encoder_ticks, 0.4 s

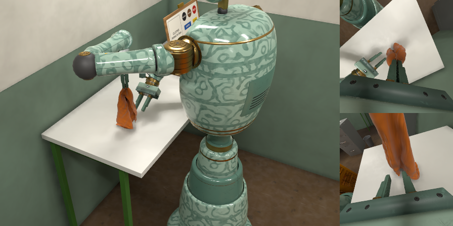R joints 42 7 -68 69 105 -60 -53, 381 138 82, -19 80 -57, 97 23 -1, 31. L joints 93 58 -97 128 117 -101 -112, 360 232 258, 0 -1 -100, 54 84 0, 3. Torso joints 420. Base. Camera -742 1105 1075, 57 -59 -57, -72 -69 0
2526,2125,1276,2837,3247,1367,1441,31,3107,2711,949,3500,3377,894,779,3,420,0,0,2048

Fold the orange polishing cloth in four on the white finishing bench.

2521,2106,1276,2811,3241,1374,1427,31,3107,2712,950,3500,3377,894,779,6,420,0,0,2048
